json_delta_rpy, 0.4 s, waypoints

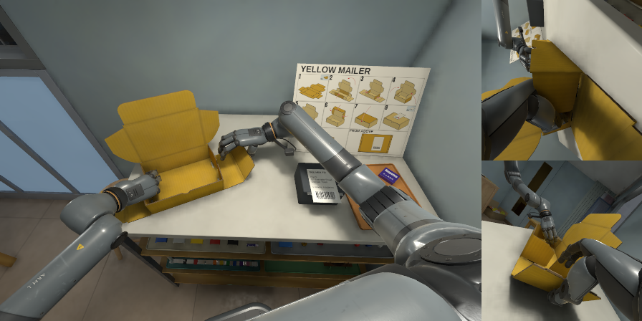R 580 -133 47, 7 52 -85, 12 84 53, 58, tips 16 8 124, 27 83 124, 6 83 124, -16 83 121. L 570 150 25, 78 6 -62, -9 100 -2, 0, tips 16 -40 123, 24 -54 125, 6 -53 124, -13 -54 120. Base. Head -17 50. Camera 122 -23 592, 61 -19 -77, -29 -96 0

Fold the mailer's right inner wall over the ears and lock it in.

{"right": {"position": {"x": -3.0, "y": 52.2, "z": 22.1}, "rotation": {"roll": 5.4, "pitch": -0.9, "yaw": 11.4}, "grip": 0.45, "thumb": {"thumb_x": 0.8, "thumb_y": 5.2, "thumb_z": -0.3}, "index": {"index_x": -0.1, "index_y": 0.1, "index_z": 0.0}, "middle": {"middle_x": 0.0, "middle_y": 0.4, "middle_z": 0.1}, "ring": {"ring_x": -0.3, "ring_y": -0.2, "ring_z": 0.0}}, "left": {"position": {"x": 0.1, "y": 0.6, "z": -5.1}, "rotation": {"roll": 0.0, "pitch": 0.1, "yaw": -0.1}, "thumb": {"thumb_x": 5.1, "thumb_y": -27.6, "thumb_z": -12.9}, "index": {"index_x": -1.0, "index_y": 17.5, "index_z": -8.2}, "middle": {"middle_x": 0.0, "middle_y": 8.1, "middle_z": -4.0}, "ring": {"ring_x": 0.1, "ring_y": 0.2, "ring_z": -0.1}}, "head": {"pan": 0.1, "tilt": 0.0}}
